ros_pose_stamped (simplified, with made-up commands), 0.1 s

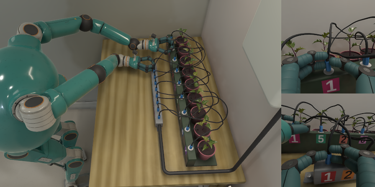R 664 72 62, 89 -46 -3, -46 -88 13, 3, tips 0 -10 128, 12 9 130, -12 11 131. L 803 130 109, 89 -45 4, -45 -88 -14, 3, tips 0 10 128, 12 -9 130, -12 -11 131. Base. Camera 262 -801 1009, 21 58 -78, 94 -35 -1
right_pose: {position: {x: 0.6645, y: 0.0721, z: 0.0622}, orientation: {x: 0.705, y: -0.126, z: 0.666, w: 0.211}}
right_gripper: {position: 0.0032}
right_thumb: {thumb_x: 0.0000, thumb_y: -0.0101, thumb_z: 0.1285}
right_index: {index_x: 0.0115, index_y: 0.0094, index_z: 0.1300}
right_middle: {middle_x: -0.0115, middle_y: 0.0109, middle_z: 0.1305}
left_pose: {position: {x: 0.8031, y: 0.1301, z: 0.1090}, orientation: {x: 0.659, y: -0.210, z: 0.713, w: 0.119}}
left_gripper: {position: 0.0028}
left_thumb: {thumb_x: 0.0000, thumb_y: 0.0102, thumb_z: 0.1283}
left_index: {index_x: 0.0115, index_y: -0.0085, index_z: 0.1298}
left_middle: {middle_x: -0.0115, middle_y: -0.0109, middle_z: 0.1312}
base: {forward: 0.0000, left: 0.0000, turn_left: 0.000}

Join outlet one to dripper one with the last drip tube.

right_pose: {position: {x: 0.6645, y: 0.0721, z: 0.0440}, orientation: {x: 0.711, y: -0.123, z: 0.659, w: 0.211}}
right_gripper: {position: 0.0000}
right_thumb: {thumb_x: 0.0000, thumb_y: 0.0046, thumb_z: 0.1182}
right_index: {index_x: 0.0115, index_y: -0.0030, index_z: 0.1225}
right_middle: {middle_x: -0.0115, middle_y: -0.0037, middle_z: 0.1220}
left_pose: {position: {x: 0.8034, y: 0.1310, z: 0.0878}, orientation: {x: 0.666, y: -0.212, z: 0.705, w: 0.119}}
left_gripper: {position: 0.0000}
left_thumb: {thumb_x: 0.0000, thumb_y: -0.0044, thumb_z: 0.1181}
left_index: {index_x: 0.0115, index_y: 0.0029, index_z: 0.1223}
left_middle: {middle_x: -0.0115, middle_y: 0.0049, middle_z: 0.1222}
base: {forward: -0.0001, left: 0.0000, turn_left: 0.000}
